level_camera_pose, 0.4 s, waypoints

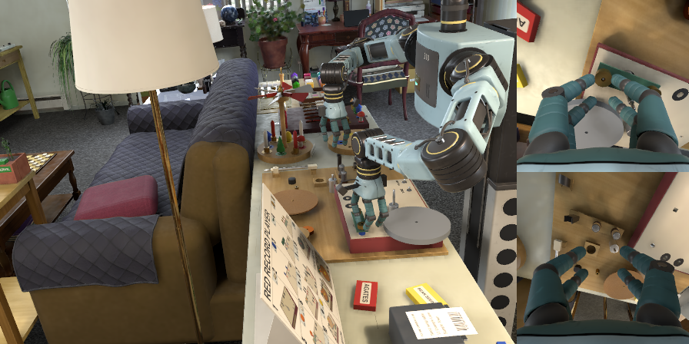R 197 590 1490, 0 100 0, 33 0 -94, 45, tips 18 -30 131, 19 31 131, -19 30 131, -19 -31 131. L 228 675 1104, 0 100 0, -33 0 95, 20, tips 18 18 132, 19 -18 131, -19 -17 131, -19 17 131. Base. Camera 772, -4 42 91, 100 10 0
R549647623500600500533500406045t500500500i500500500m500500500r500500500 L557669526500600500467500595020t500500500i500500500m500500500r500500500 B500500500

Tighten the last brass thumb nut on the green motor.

L557669522500600500539500592002t500488495i500517493m500516494r500483493
